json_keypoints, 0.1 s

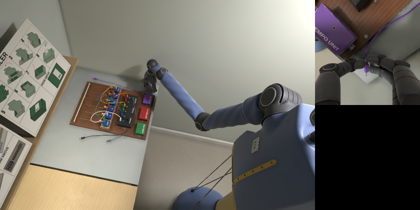R 656 -714 22, -2 2 -100, 69 -72 -3, 3, tips 0 -15 159, 15 6 160, -15 14 161. Base. Camera 598 443 1557, -1 -56 -83, -98 -16 12
{"arm": {"points": [658.7, -716.8, 142.3, 648.0, -705.8, 22.7, 663.9, -722.5, 22.0], "thumb": [0.0, -15.4, 158.6], "index": [15.2, 6.2, 160.2], "middle": [-15.2, 14.2, 160.8]}, "base": [0.0, 0.0, 0.000]}

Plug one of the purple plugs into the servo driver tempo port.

{"arm": {"points": [658.7, -716.8, 141.9, 648.8, -706.8, 22.3, 662.8, -721.5, 21.6], "thumb": [0.0, -13.2, 157.3], "index": [15.2, 4.7, 159.5], "middle": [-15.2, 11.0, 159.5]}, "base": [0.0, -0.2, 0.000]}
